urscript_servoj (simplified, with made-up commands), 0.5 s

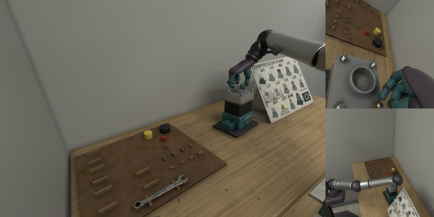R joints 45 68 77 28 -31 95 -77, 657 -221 173, 2 -1 -100, 42 91 0, 7, tips 18 31 106, 18 63 108, 7 43 74, -10 40 66, -22 40 59. Torso joints 594. Base. Camera 183 429 417, 82 -42 -40, -48 -87 -9
servoj([0.7819, 1.1868, 1.3381, 0.4848, -0.5470, 1.6558, -1.3371])
rq_move(235)
set_thumb([0.018, 0.031, 0.106])
set_index([0.018, 0.063, 0.108])
set_middle([0.007, 0.043, 0.074])
set_ring([-0.010, 0.040, 0.066])
set_little([-0.022, 0.040, 0.059])
set_torso([0.594])
set_base([0.000, 0.000, 0.0000])

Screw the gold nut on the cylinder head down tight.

servoj([0.7219, 1.2090, 1.3522, 0.3752, -0.5528, 1.7899, -1.6961])
rq_move(234)
set_thumb([0.017, 0.031, 0.107])
set_ring([-0.010, 0.040, 0.065])
